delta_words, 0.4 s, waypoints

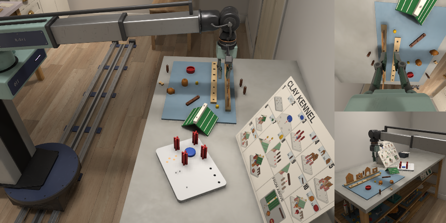R 199 677 989, 0 100 -1, -100 0 3, 19. Camera 826, -3 66 75, 100 4 0

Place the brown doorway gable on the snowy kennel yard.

R right 37 down 16 away 71 cw 5
